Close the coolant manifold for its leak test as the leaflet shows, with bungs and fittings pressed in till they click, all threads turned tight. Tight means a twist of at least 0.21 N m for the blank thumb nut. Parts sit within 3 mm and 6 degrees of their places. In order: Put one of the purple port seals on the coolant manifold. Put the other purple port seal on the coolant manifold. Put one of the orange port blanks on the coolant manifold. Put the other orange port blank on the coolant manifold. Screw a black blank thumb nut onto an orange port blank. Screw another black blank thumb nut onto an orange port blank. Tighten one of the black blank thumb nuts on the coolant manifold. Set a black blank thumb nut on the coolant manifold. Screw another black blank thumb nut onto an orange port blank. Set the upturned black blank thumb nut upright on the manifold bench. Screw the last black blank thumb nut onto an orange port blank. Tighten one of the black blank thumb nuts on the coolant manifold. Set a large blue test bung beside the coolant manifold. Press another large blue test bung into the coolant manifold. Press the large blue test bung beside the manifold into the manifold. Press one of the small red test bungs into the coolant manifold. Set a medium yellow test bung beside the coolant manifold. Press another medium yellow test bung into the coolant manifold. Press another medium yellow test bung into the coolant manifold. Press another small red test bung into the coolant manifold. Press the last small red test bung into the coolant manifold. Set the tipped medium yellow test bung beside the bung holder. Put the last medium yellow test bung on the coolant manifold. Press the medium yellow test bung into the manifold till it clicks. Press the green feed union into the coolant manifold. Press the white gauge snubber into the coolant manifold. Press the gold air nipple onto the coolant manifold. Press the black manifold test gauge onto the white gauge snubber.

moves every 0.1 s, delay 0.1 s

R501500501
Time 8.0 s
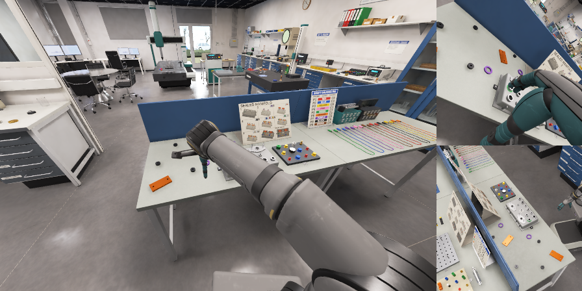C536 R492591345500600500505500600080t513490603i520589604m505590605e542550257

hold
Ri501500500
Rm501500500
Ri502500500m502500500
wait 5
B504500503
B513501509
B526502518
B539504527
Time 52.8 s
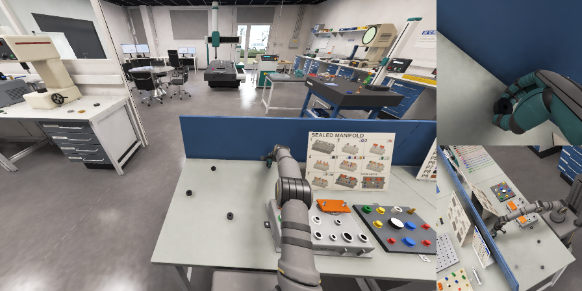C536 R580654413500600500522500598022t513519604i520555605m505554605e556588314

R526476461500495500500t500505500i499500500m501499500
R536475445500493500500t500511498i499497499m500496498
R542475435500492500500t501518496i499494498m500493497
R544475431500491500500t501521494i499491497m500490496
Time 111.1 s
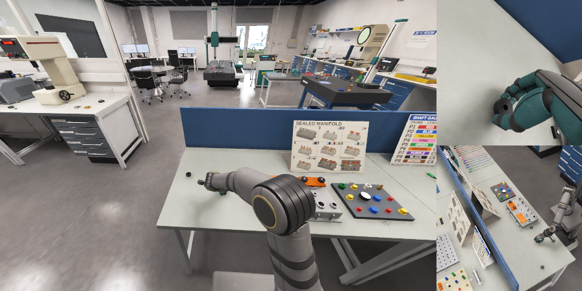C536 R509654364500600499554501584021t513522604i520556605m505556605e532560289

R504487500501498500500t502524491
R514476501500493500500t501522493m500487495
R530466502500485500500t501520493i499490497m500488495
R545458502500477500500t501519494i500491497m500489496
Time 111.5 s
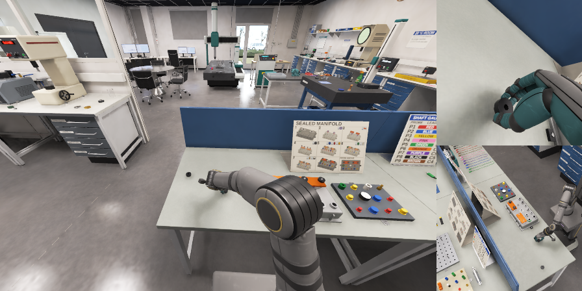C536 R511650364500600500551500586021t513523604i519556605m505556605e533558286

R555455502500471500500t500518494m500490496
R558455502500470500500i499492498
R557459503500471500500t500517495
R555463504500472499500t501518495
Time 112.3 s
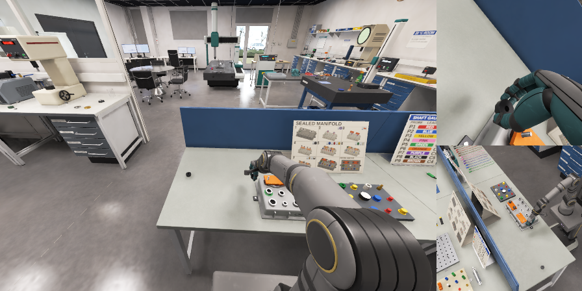C536 R546627366501600499493501600020t513522605i520554605m505556605e545551268

R574487505501466500500
R578494505501465501500t500516496
R578499505501466500500m500490496
R563506503501472500500t500515496
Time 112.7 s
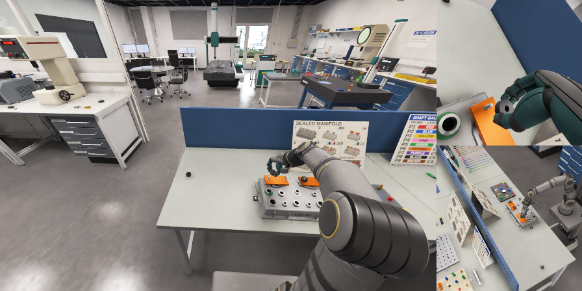C536 R569623367500600499458501591020t513522605i520555605m505557606e553553274

R543513502501481500500t500513496m500492497
R523514500i500496499
R509510500500496500500t500512497i500497499
Rt500513497i500496499m499491497
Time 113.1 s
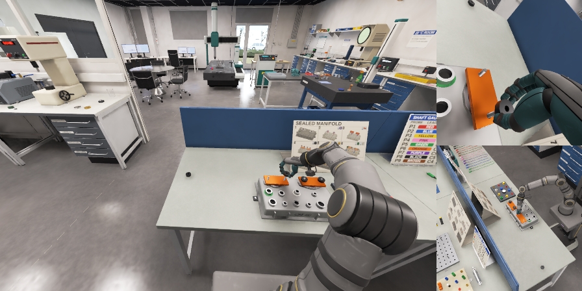C536 R583626368500600500440500580021t513522605i520555605m506557606e565559282

Rt500514496m499490496
Ri499496499
hold
hold
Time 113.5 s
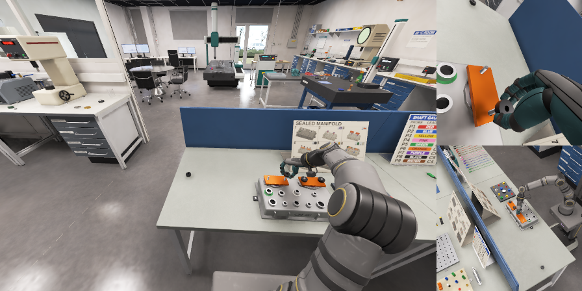C536 R583627368500600500440500580020t513522605i520555605m505557605e565560282

R499502500502500500500t500515496i499495499
R498505499503500500500
R498507499
R498508499t500514496i499496499
R500509500
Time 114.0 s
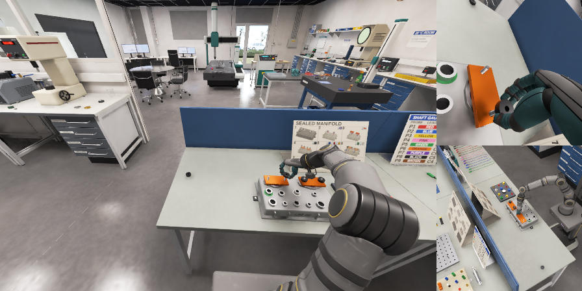C536 R582628368500600502440498580020t513522605i520555605m505557605e565559282

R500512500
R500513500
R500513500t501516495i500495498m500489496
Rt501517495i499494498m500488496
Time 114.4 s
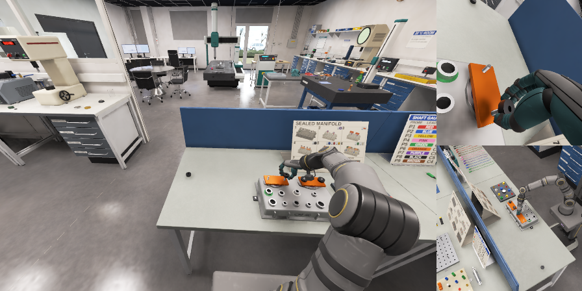C536 R582631368500600503439498580017t513526604i519554605m505557605e566560282

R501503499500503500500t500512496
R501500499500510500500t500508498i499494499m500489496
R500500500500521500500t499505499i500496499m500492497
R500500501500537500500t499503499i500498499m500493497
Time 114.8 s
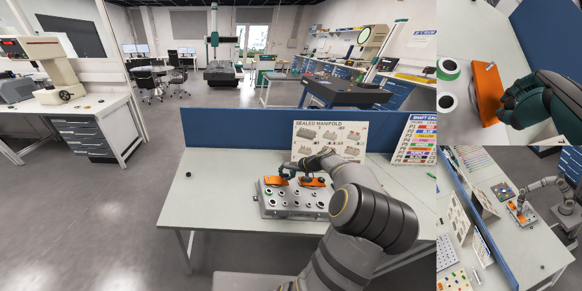C536 R582632368500600503442498581010t514530603i519551604m505555605e565559282

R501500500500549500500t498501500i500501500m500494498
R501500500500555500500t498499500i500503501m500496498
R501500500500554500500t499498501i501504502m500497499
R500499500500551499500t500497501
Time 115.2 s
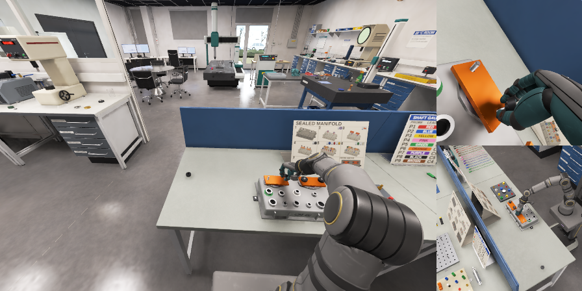C536 R582633368501600501484499599011t512529603i519552604m505555605e558555277

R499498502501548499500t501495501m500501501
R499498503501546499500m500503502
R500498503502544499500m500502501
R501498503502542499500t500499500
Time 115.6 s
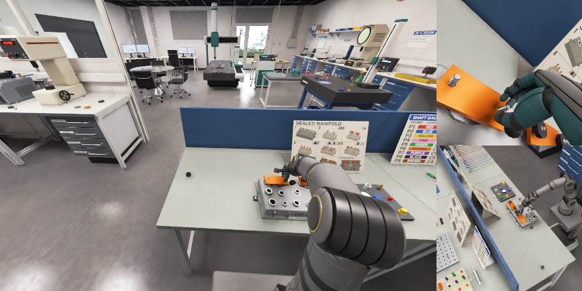C536 R582633368502600499543500591017t513524604i520554605m505554606e547553277

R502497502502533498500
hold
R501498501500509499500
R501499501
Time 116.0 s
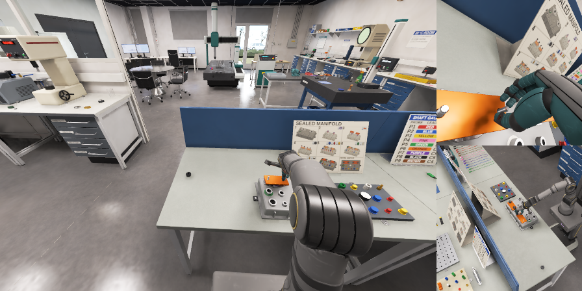C536 R582632368502600501569498572018t513524604i520554605m505554605e543554279

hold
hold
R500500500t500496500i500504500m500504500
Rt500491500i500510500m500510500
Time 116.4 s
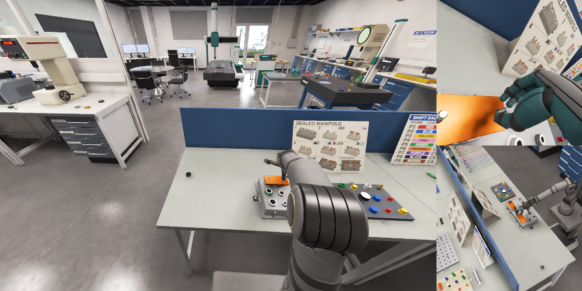C536 R582632369503600500571498570018t513524604i520554605m505555605e543554280

Rt500487500i500514500m500513500
R500498500i500510500m500510500
R499490500
R495482501500498500500
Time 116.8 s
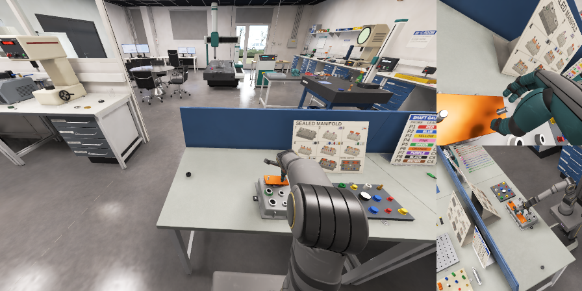C536 R582632368503600500571498570041t513512604i520567606m505567605e543554279

R477480505500493500500
R455483510500487500500
R434490515500481500500
R421497517500477501500
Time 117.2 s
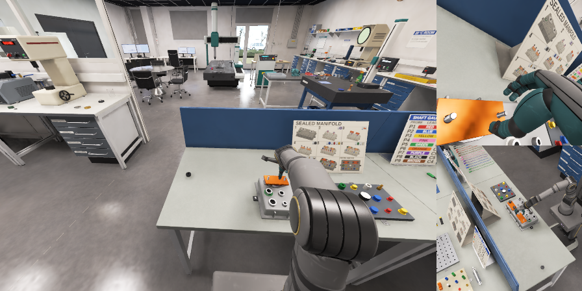C536 R574626370503600500565498576045t512510604i520568606m505569605e542553276

R415503518500475501500
R413505518500474501500
R413507518500475501500
R413509518499475501500
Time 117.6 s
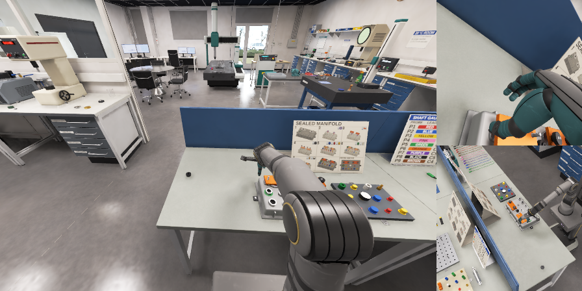C536 R551626375502600501545498589045t513510604i520568606m505569605e539553276

R413511518499474501500
R413513518499474501500
R414514518500474501500
R414516518500474501500
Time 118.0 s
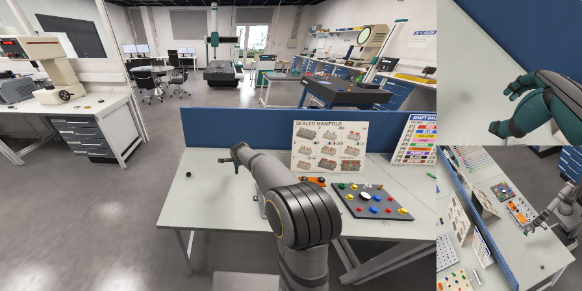C536 R523630381502600500518499598045t513510604i520568606m505569605e534556282

R415518519500474501500
R415520518500474501500
R416521518500475501500
R416522518500475501500
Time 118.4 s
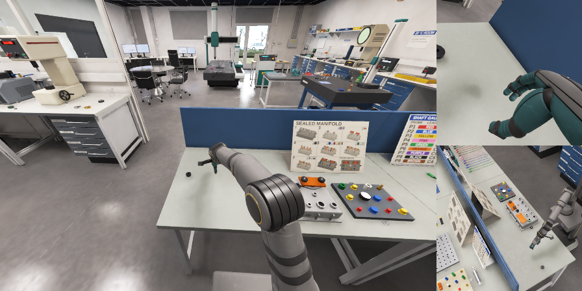C536 R495635387502600500490500599045t513510604i520568606m505569605e528563292

R419522518500476501500
R426522516500477501500
R445522512500483502500
R466522508501489501500
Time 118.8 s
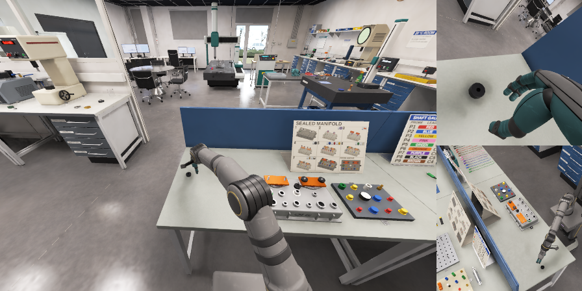C536 R465643393501600500461501592045t513510604i520568606m505569605e518582306

R485516504
R495509502
R499503501500499501500
hold
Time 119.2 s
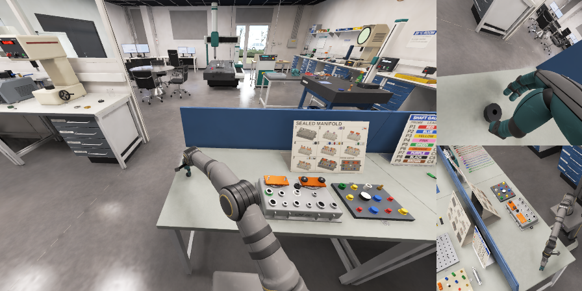C536 R459648394501600500455500589045t513510604i520568606m505569605e516586308

hold
hold
R502505500t500506500i500495500m500495500
R502512499
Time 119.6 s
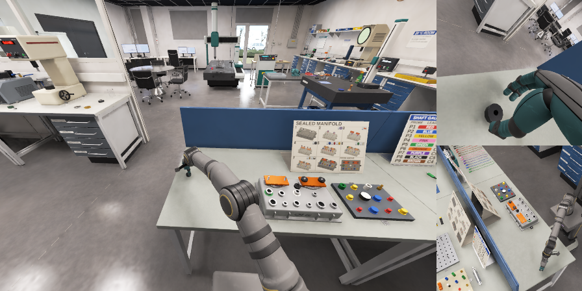C536 R459649394500600500454500589043t513511604i520567606m505568605e517587308

R502517499i500495500m500495500
R502517499t500504500i500494500m500495500
R501512500t500504500i500494500m500495500
Ri500494500m500495500
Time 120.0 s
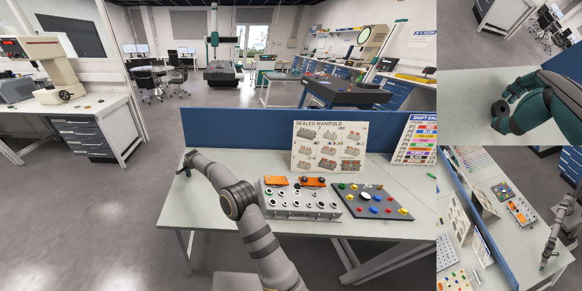C536 R459653394500600500454500589032t513517604i520561606m505562605e516588308

R501503500t500504500i500494500m500495500
Rt500504500i500494500m500495500
Rt500499500i500494500m500495500
Rt500505499i499496499m500497499
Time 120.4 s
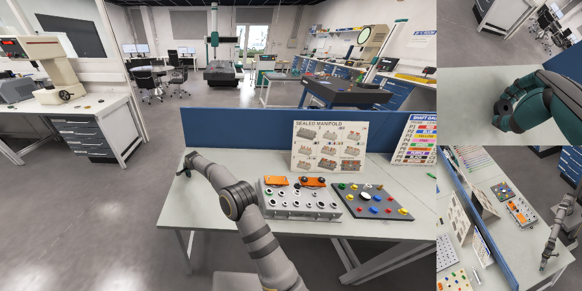C536 R459655394500600500454500589024t513519605i521555606m505556606e516588309

Rt502519495i498491497m500492497
Rt503531489i497487495m499488494
Rt504534486i497484493m499486493
Ri497483493m499484493
R502499500
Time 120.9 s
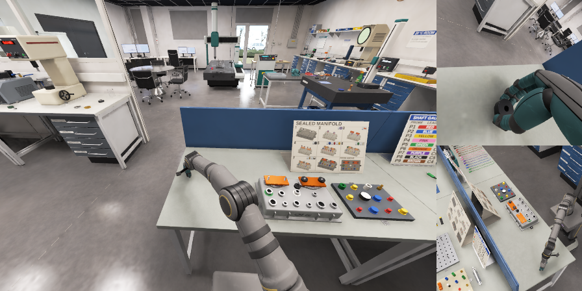C536 R459655394500600500454500589020t513521604i519553605m505554605e516589309

hold
Rt503532486
hold
hold
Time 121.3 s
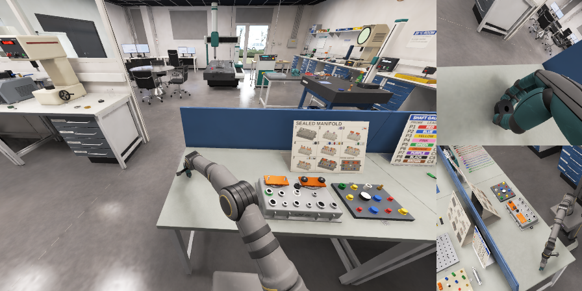C536 R460655394500600500454500589020t513521604i518553605m504554605e516588309

R503491499t501517495i500491497m500492497
R508482496t500499500i500499500m500499500
R523474489500499500500i499500500m500499500
R540470481t500501500i499500500m500499500
R556469474500498500500
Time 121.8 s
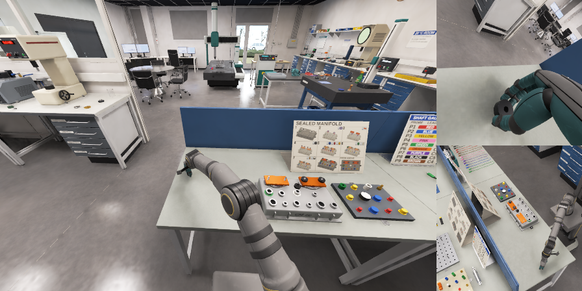C536 R463650392500600500454500589024t513518605i518554606m504555606e521580306

R565468468500497500500t500504499i501498499m501498499
R569467466500497500500t500511498i501495498m501495498
R571466465500496500500t501518496i500492498m501492497
R572467465t502525493i499489497m500489495
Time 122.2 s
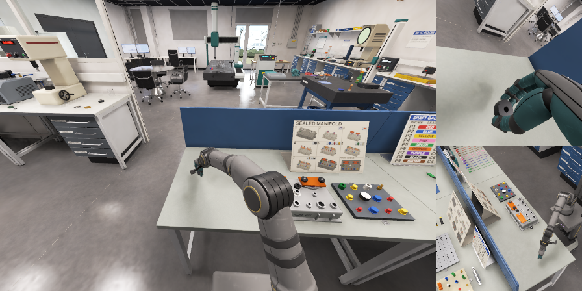C536 R480641384500600501452499588023t513519604i519554605m505555606e532567298

R573468466499496499500t502525492i498488496m499487494
R575470469t502521493i498489496m499488495
R576472472499496499500t502517495i499492497m500491496
R578476476499496500500t501514496i499493498m500493497
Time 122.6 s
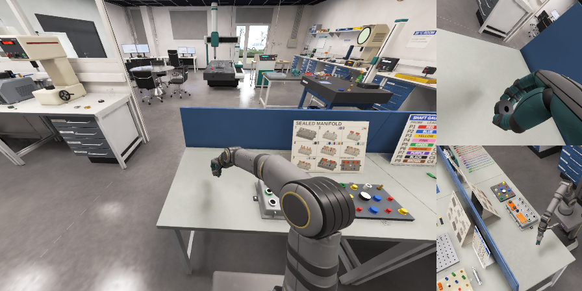C536 R503631374500600501449499586020t513521604i520553605m505554605e545556284

R580479479499496500500t501512497i499495499m500494498
R582483484499496500500t501511498i499495499m500495498
R583486489t501510498
R584491494499497500500t500509498i500495498
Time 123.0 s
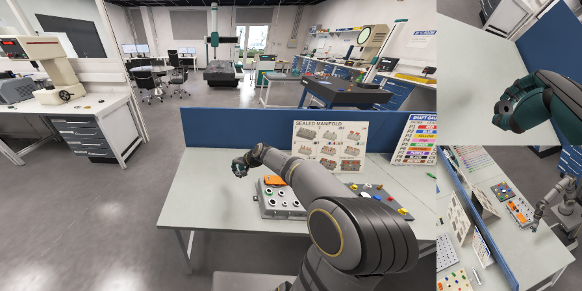C536 R531623366501600501445500584021t514520605i520554606m505555605e550552271

R585495499499497501500m500496498
R586499503500496501500t500509498i499496499
R585501506500496500500t501511498i499495499m500494498e540514517
R581503507t501515496i499493498m500492497
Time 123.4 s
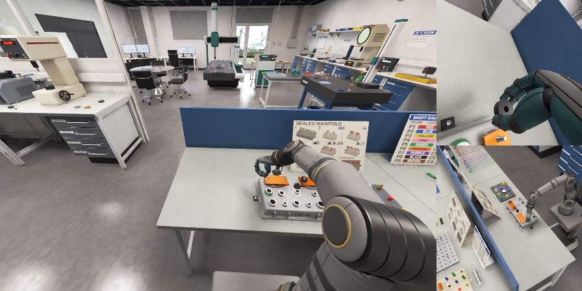C536 R555622365500600500443500582022t513520605i520553605m505555605e555553273

R574505507500498499500t502516496
R555510505t502515496
R535514503500499500500
R517513501t501514497i498494498m499493498
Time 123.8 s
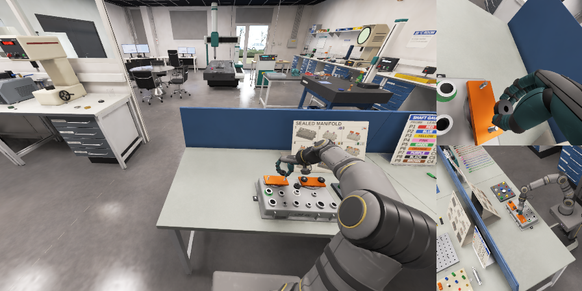C536 R579623367500600500440500580021t514520604i520553605m506555605e567559278

hold
Rt501513497
hold
Rt501512497i499494498
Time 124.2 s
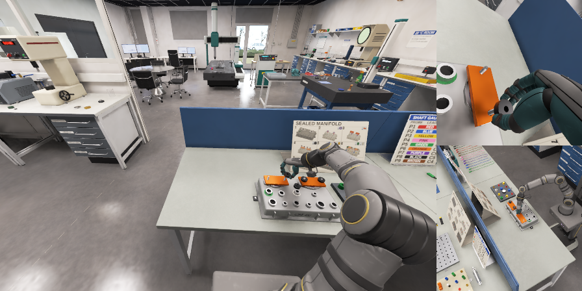C536 R583627368500600500440500580021t514520605i519553605m505554605e570561279

Rm500494498
Rt501511498i500495499
hold
hold
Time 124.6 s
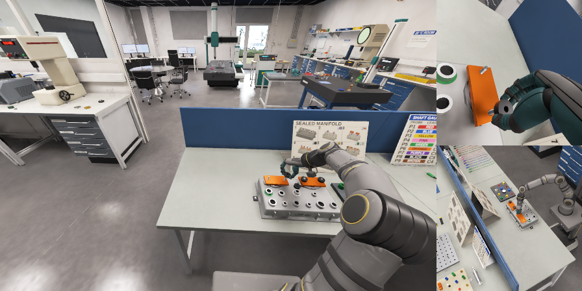C536 R583627368500600500440500580021t514520605i520554605m505554606e570560279

hold
R498501501499500499500t500509498i499496499m500496499
R497502502t500508498m500497499
R497503502t499507499i499497499
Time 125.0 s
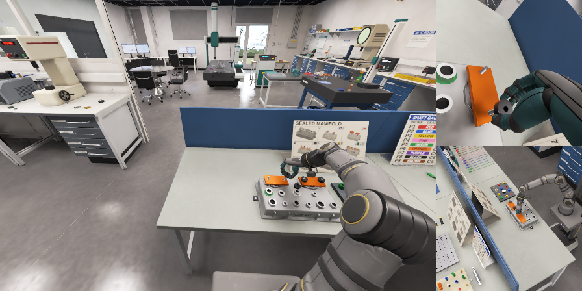C536 R583627368500600500440500580021t515520605i520554605m505555606e570560279

R498504501t499506499
R500505500
R500506500t500507498
R500508500t501508498
